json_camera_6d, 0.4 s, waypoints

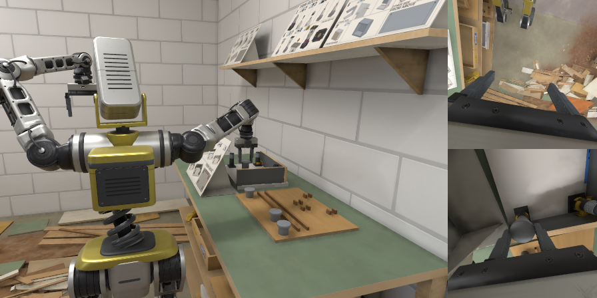R 113 60 1511, -1 97 23, 98 -4 21, 49. L -564 -146 1191, -1 98 22, -96 6 -28, 110. Base. Camera 1371, 1 -98 -22
{"right": {"position": [0.113, 0.060, 1.511], "rotation": [-0.212, -0.223, 0.951, 0.977, -0.039, 0.209], "gripper": 0.049}, "left": {"position": [-0.564, -0.146, 1.191], "rotation": [0.284, 0.214, -0.935, -0.959, 0.055, -0.279], "gripper": 0.110}, "base": [0.000, 0.000, 0.000]}

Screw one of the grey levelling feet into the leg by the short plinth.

{"right": {"position": [0.113, 0.072, 1.514], "rotation": [-0.213, -0.222, 0.952, 0.977, -0.038, 0.210], "gripper": 0.044}, "left": {"position": [-0.564, -0.146, 1.191], "rotation": [0.284, 0.214, -0.935, -0.959, 0.055, -0.279], "gripper": 0.110}, "base": [0.000, 0.000, 0.000]}
